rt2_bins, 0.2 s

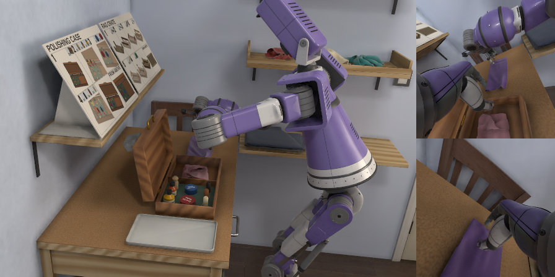R 596 -261 34, 0 -2 -100, 32 -95 2, 27, tips 15 18 124, 15 76 126, 6 43 74, -10 40 66. L 432 10 131, 14 -15 -98, -65 73 -21, 24, tips 15 -19 124, 15 -74 125, 6 -43 74, -10 -40 66. Base. Camera -147 1474 826, 34 -85 -39, -92 -39 5

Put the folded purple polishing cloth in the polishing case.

0 117 123 125 131 128 127 184 128 128 128 128 128 128 128 128 128 128 128 128 128 128 128 128 128 128 190 128 128 128 128 128 128 128 128 128 128 128 128 128 128 128
